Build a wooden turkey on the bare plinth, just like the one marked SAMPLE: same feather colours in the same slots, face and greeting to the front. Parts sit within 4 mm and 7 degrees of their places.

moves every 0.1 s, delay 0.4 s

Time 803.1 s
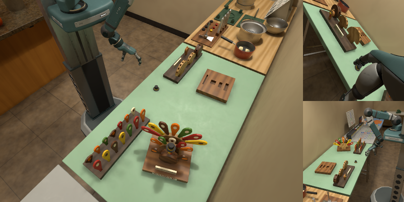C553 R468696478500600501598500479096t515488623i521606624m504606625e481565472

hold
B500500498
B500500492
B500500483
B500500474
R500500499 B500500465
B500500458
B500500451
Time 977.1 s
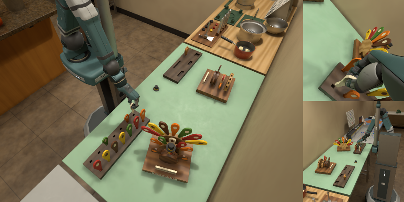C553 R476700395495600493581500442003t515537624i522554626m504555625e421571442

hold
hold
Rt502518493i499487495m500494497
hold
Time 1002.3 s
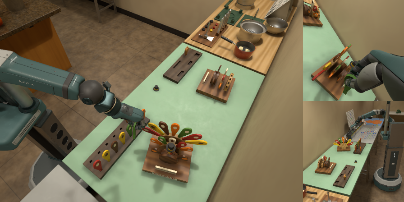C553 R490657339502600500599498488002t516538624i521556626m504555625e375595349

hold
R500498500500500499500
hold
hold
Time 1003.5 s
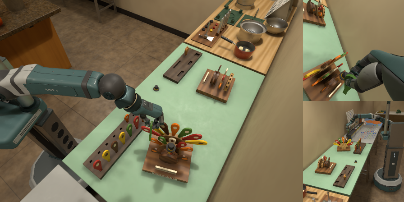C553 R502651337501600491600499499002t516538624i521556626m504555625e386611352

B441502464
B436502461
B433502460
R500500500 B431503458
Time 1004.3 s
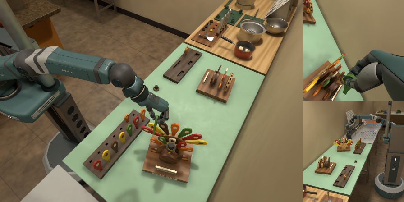C553 R508651344499600491598499479002t516538624i521556626m504555625e397611382

B432503459
B436502461
B440502464
B445502466
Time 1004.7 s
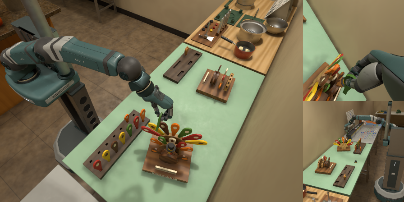C553 R513651348498600491594499466002t516538624i521556626m504555625e408610400

B451502470
B458501475
B465501480
B472501484
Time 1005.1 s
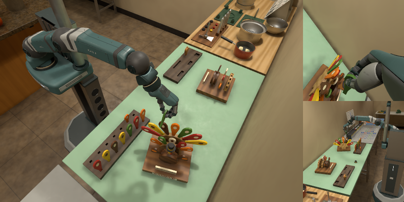C553 R517651350497600491590499456002t516538624i521556626m504555625e419610414

R500500500 B480501488
B489500494
B496500498
B494500500
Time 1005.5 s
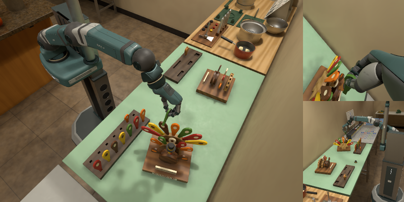C553 R520651352496600491586499449002t516538624i521556626m504555625e426610422

R499499500 B487500501
B478500503
B470500505
B462500507
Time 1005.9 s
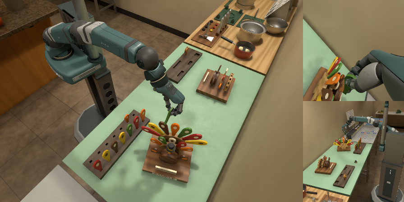C553 R522651353496600492586499448002t516538624i521556626m504555625e428611424

B455500509
B448500511
B443500511
B438499512
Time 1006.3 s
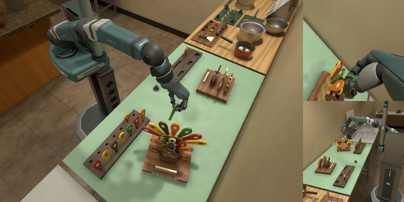C553 R530651361496600492586499449002t516538624i521556626m504555625e438611433

B434499512
B431499511
B429499511
B429499512
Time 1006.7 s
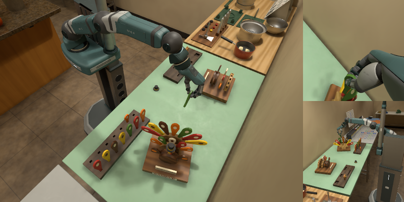C553 R550651381497600491587499451002t516538624i521556626m504555625e456611451

B428499512
B429499512
B431499511
B434499510
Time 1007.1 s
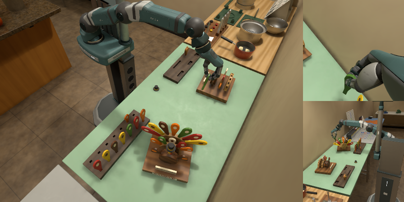C553 R575651408497600491589499454002t516538624i521556626m504555625e479611475

B438499510
B442500509
B449500507
B455500508
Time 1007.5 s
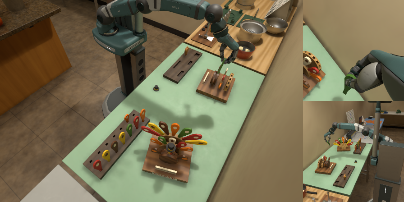C553 R599651436497600491590499457002t516538624i521556626m504555625e500611499

B462500508
B469500506
B477500504
B485500502
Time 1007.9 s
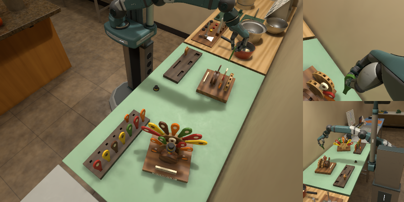C553 R617651458497600491592499460002t516538624i521556626m504555625e516611518

hold
hold
hold
hold
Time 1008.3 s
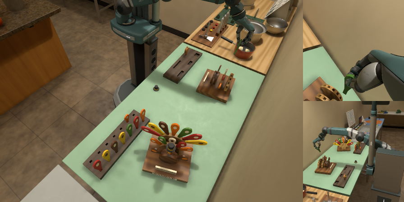C553 R626651471497600491592499461002t516538624i521556626m504555625e523611527

hold
R499514500 B500500500
R498529499
R497539499499500499500
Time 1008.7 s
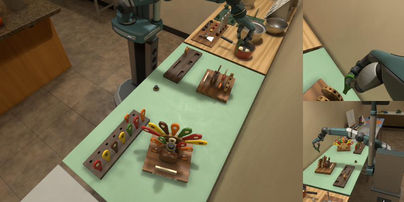C553 R627651471498600491592499461002t516538624i521556626m504555625e523611527

R497542499
R497542499499500499500
R497541499
R497537498499500499500
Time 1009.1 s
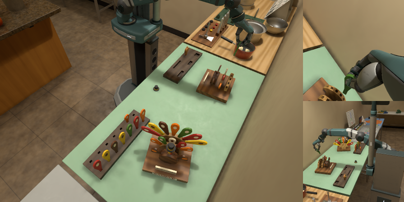C553 R626659471498600491592499461002t516538624i521556626m504555625e522608528

R497531498
R497525496499500500500
R497520495
R498511497
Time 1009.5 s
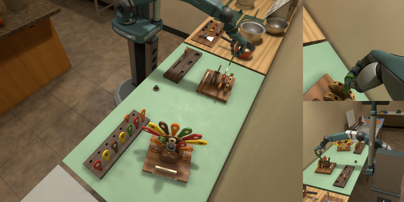C553 R625677470499599490592497461002t516538624i521556626m504555625e522609527

hold
R499500500
hold
hold
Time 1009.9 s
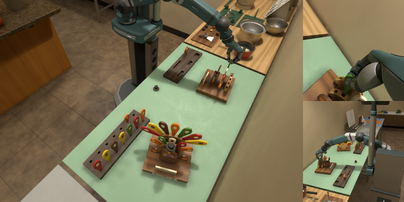C553 R624687469499599489592497461002t516538624i521556626m504555625e523612526

R499500500
R499501500499499500500
R499502499
R499502499
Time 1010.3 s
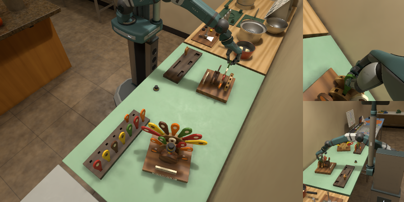C553 R624687468499599489592497461002t516538624i521556626m504555625e523612526

R499503499
R499503499
R499503498
R499503498
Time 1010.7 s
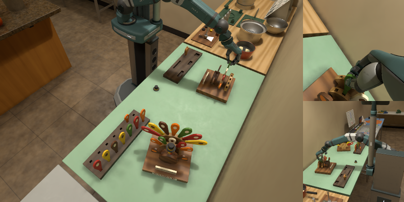C553 R624688468499599488592496462002t516538624i521556626m504555625e523612526

R499504498500501500500
R498505498
R498505498
R498505498
